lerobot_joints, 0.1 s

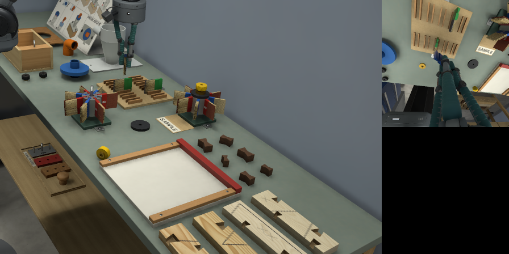R joints -11 24 24 95 -20 71 -92, 577 -60 136, 1 0 -100, 85 -52 1, 15. Torso joints 710. Base. Camera -134 -1292 685, 56 68 -47, 81 -58 12
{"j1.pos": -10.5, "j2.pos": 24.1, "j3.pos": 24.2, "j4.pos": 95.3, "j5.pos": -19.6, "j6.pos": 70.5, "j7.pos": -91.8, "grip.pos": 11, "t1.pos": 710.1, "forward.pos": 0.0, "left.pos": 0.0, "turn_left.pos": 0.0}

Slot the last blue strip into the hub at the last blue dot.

{"j1.pos": -2.6, "j2.pos": 21.3, "j3.pos": 18.5, "j4.pos": 104.7, "j5.pos": -18.3, "j6.pos": 66.7, "j7.pos": -123.6, "grip.pos": 7, "t1.pos": 710.1, "forward.pos": 0.0, "left.pos": -0.1, "turn_left.pos": 0.0}
